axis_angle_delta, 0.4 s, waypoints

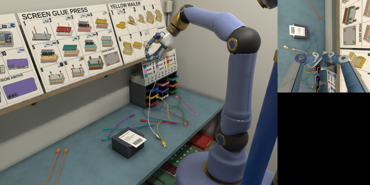R 506 -65 429, 51 37 -78, 82 -48 31, 4, tips 0 -13 146, 4 3 140, -11 7 146. Base. Camera -130 734 759, 59 -67 -45, -75 -66 0

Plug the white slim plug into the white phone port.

position: 2.3 0.9 9.3; rotation: 0.05 -0.15 -0.99 27.0; gripper: 0.0; thumb: 0.0 0.9 -0.4; index: -0.2 -0.1 0.0; middle: 0.8 -1.3 -0.7
base: 0.0 0.0 0.0
